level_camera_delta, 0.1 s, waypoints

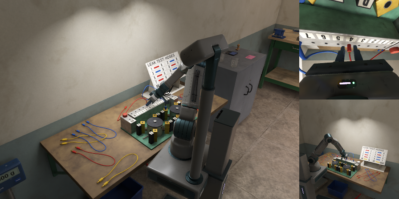R 4 959 1527, -51 80 31, -50 1 -87, 27. Base. Camera 1094, 1 52 86, 100 -1 0

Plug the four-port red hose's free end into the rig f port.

R518465491499500499500 B500500500
